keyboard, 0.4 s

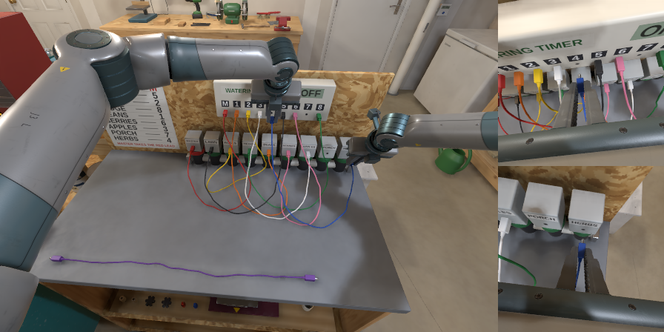R 368 552 586, 4 87 50, 100 0 -8, 12. L 75 403 635, 4 87 49, 100 0 -7, 12. Base. Head 4 44. Camera 671, 0 70 71, 100 0 0

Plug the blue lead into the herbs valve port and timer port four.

R> q1 x12 L> d1 x12
